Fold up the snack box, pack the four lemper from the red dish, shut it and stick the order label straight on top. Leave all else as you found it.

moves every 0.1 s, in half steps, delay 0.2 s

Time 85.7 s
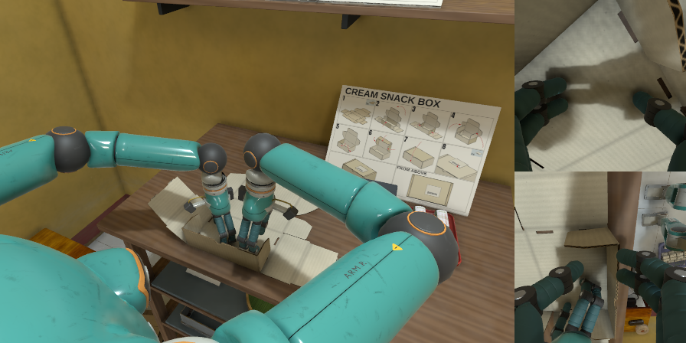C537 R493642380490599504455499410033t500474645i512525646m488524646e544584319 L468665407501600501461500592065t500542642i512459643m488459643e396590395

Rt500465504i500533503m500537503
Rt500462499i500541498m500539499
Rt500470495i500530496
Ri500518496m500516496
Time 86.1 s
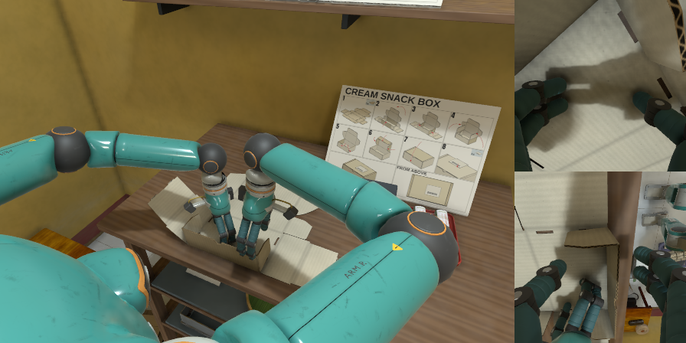C537 R493642380490599504455500410085t500448651i512550651m488551651e544584319 L468665407501600501461500592065t500542642i512459643m488459643e396590395

hold
hold
R506504506499508502500t500503500i500497500m500498500
R512504508497518503500t500512500i500488500m500488500 Lm500496502
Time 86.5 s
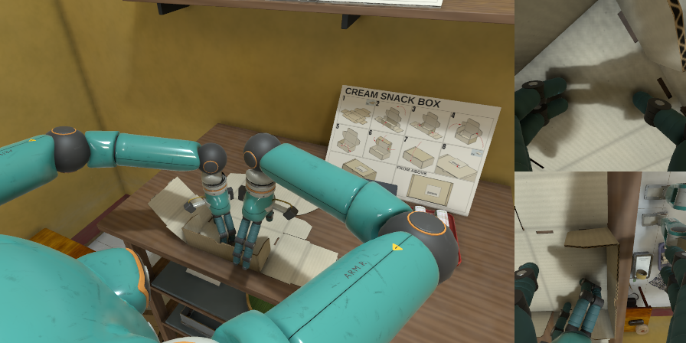C537 R493642380490599504455499410126t500426646i512573647m488573647e544584319 L468665407501600501461500592065t500542642i512459643m488459643e396590395

R521502513494534505500t500512500
R528502517493548508500t500510499i500490499m500490499
R532502518493554510500t500507499i500490499m500490499
R534502519493558510500t500506500i500489500m500489500 Lm500495501
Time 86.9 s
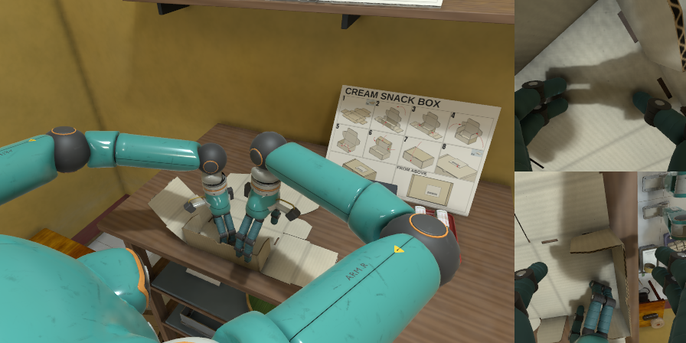C537 R496642381488599504440496420108t500437646i512562647m488562647e545585318 L468665407501600501461500592065t500542642i512459643m488459643e396590395

R533500521493558508500t500505500i500488500m500488500
R533502521491558508500t500506500i500488497m500488497 Lt500505500
R533502521491558510500t500507500i500488493m500488493
R534502519493558510500t500508500i500487487m500487487e507498492 Lt500506501m500495502
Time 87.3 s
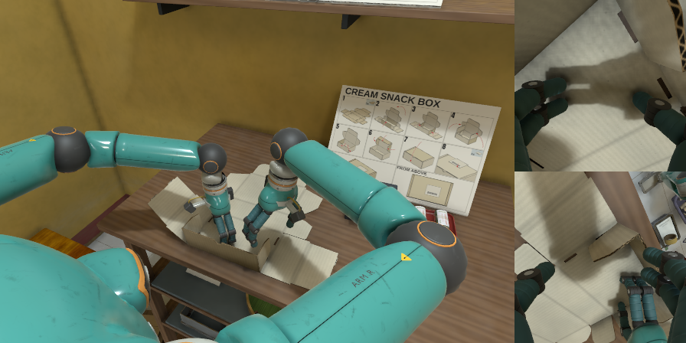C537 R502642385483598505413487452088t500444646i512549646m488549647e546586316 L468665407501600501461499592065t500542642i512459642m488459642e396590395

R534502519493558508500t500509498i500493491 Li500497502
R534502519493558508500t500509495i500496493
R532504518493558510500t500509491i500497495m500498495
R533504521491558510500t500510488 Lt500505501
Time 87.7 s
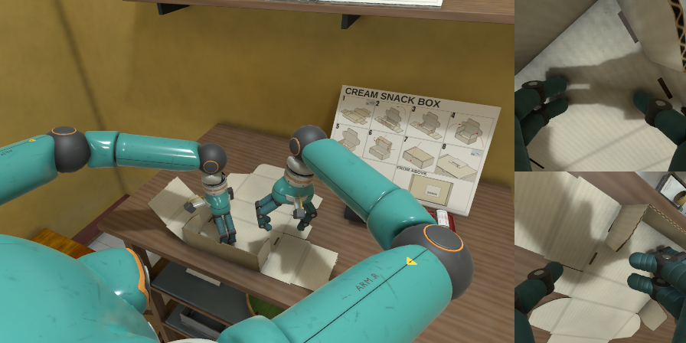C537 R509642388479597507402479495063t500454644i512535635m488534634e547586314 L469665407501600500461500592066t500542641i512459642m488459642e396590395

R533508527493552508500t500505493m500499498
R534516538494542506500t500503495
R538530554497526503500t500502497
R539538569499512502500t500502500i500499500m500499500
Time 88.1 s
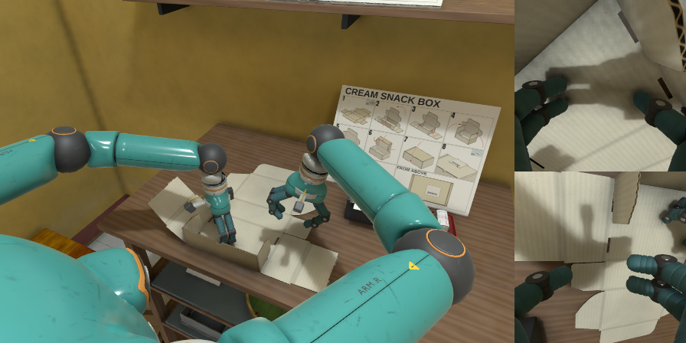C537 R516643393476596512410473534050t500465633i512532631m488532631e547587314 L469665407501600500461500592066t500542641i512459643m488459643e396590395

R535546568t500502502i500497499m500497499
R530548560t500501499i500501500m500501500
R519550539t500500497i500501500m500501500 Lt500505502m500494502
R510548522501500498500t500500497
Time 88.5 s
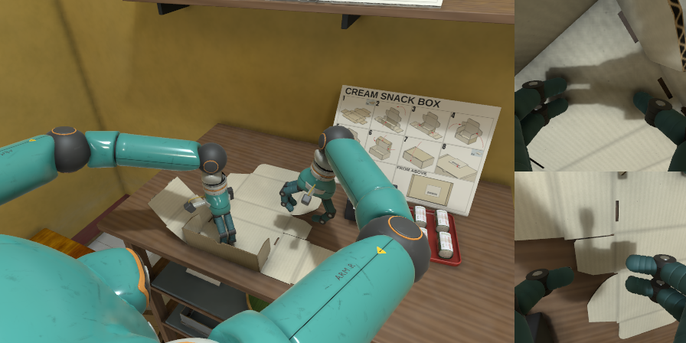C537 R522649404475596512414472543047t500466632i512531630m488531630e539590323 L469665407501600500461500592066t500542641i512459643m488459643e396590395

R505538510
R503526505
R501516503
hold
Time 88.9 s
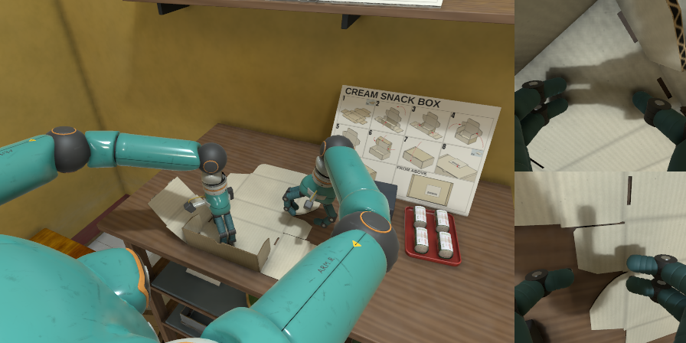C537 R525659409475596512414472543047t500467630i512532630m488532630e532593329 L468665408501600501461500592065t500542642i512459643m488459643e396590395

R503502503 Lt500506501
hold
hold
Li500497501m500494501
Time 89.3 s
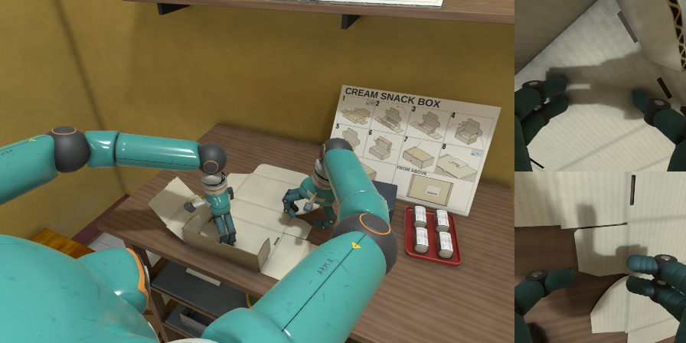C537 R525660409476596513414473543047t500467630i512532630m488532630e532594329 L468665407500600501461500592065t500542642i512459643m488459643e396590395

R501506503
R501512503
R501520503
R499528502499500502500
R500528500
R499522502
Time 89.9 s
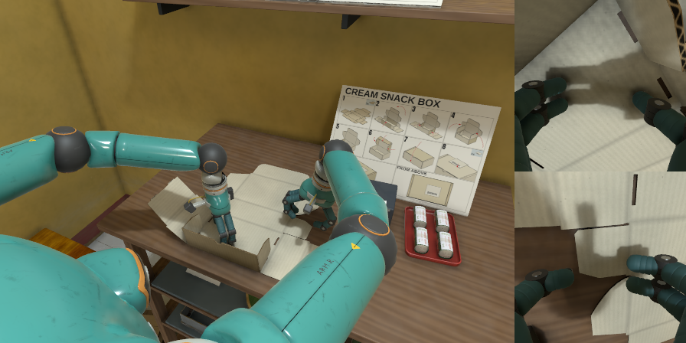C537 R525661409476596513414473543047t500467630i512532630m488532630e531595329 L469665407500600501461499592065t500542642i512459643m488459643e396590395

R499514502 Lt500506500
hold
R503506503
R503504503 Lt500506501
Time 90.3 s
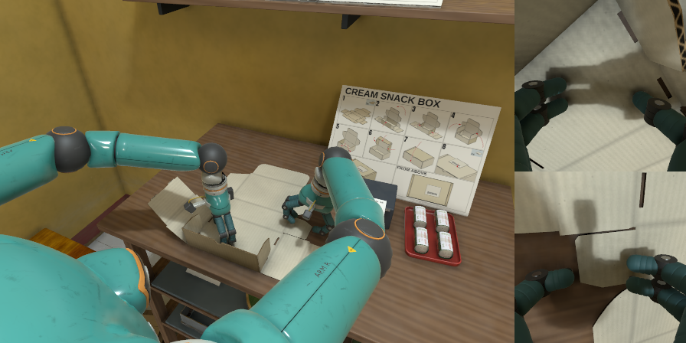C537 R524665409475596513414472543047t500467630i512532630m488532630e530597329 L469665407500600501461499592065t500542642i512459643m488459642e396590395

hold
R501504503
R501510503
R501514503
